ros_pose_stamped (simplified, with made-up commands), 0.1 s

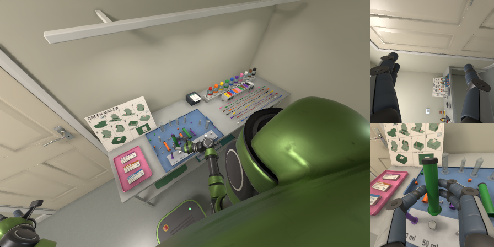R 499 -228 139, 88 31 -36, 31 -95 -6, 19, tips 0 -18 145, 12 18 146, -12 18 146. L 467 483 388, 83 56 0, 0 0 -100, 126, tips 0 75 145, 12 -74 147, -12 -74 147. Base. Head -33 52. Camera 95 -41 899, 52 -34 -78, -55 -84 0
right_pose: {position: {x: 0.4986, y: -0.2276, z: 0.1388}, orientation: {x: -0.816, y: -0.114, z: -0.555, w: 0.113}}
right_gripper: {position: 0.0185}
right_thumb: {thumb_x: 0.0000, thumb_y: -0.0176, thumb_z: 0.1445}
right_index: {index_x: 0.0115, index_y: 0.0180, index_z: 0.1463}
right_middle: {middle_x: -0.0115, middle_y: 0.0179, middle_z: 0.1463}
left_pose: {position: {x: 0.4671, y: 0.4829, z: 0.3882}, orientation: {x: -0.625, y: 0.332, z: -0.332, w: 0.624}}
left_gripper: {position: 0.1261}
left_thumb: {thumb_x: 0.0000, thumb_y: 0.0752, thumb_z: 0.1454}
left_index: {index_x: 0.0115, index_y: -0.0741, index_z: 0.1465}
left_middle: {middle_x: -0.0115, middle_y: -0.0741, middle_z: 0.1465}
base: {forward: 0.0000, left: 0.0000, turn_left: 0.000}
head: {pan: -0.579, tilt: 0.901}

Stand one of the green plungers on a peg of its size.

right_pose: {position: {x: 0.4742, y: -0.2281, z: 0.1384}, orientation: {x: -0.751, y: -0.127, z: -0.636, w: 0.128}}
right_gripper: {position: 0.0039}
right_thumb: {thumb_x: 0.0000, thumb_y: 0.0003, thumb_z: 0.1371}
right_index: {index_x: 0.0115, index_y: 0.0032, index_z: 0.1405}
right_middle: {middle_x: -0.0115, middle_y: 0.0031, middle_z: 0.1405}
left_pose: {position: {x: 0.4670, y: 0.4827, z: 0.3884}, orientation: {x: -0.625, y: 0.332, z: -0.332, w: 0.624}}
base: {forward: 0.0001, left: 0.0000, turn_left: 0.000}
